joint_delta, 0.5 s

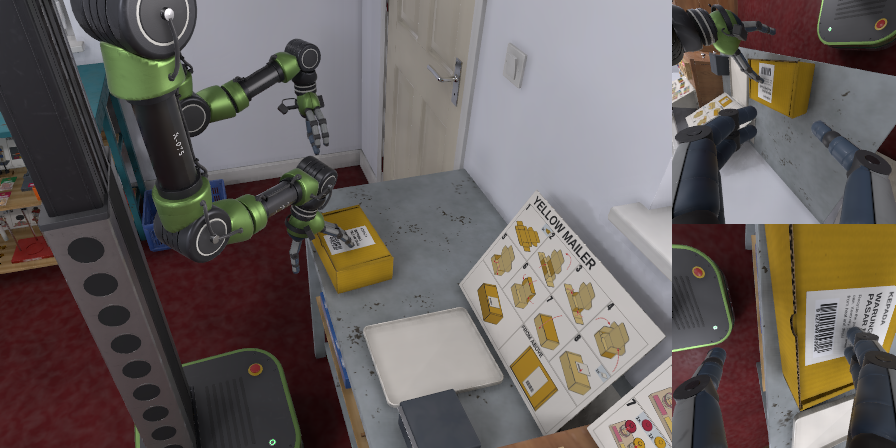R joints -36 -5 88 12 -100 33, 361 -22 65, 32 2 -95, 95 4 32, 126, tips 0 -75 145, 12 75 146, -12 75 146. L joints 19 -2 106 5 -106 -106, 433 232 221, 2 -71 -71, -1 71 -71, 60, tips 0 40 146, 12 -38 147, -12 -38 146. Torso joints 795. Base. Camera 121 -993 977, 21 74 -63, 95 -30 -3

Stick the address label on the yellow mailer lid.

R459458519515525537500t500501500i500499500m500499501 L500501498500500500501t500500500i500500500m500500500 B500500500
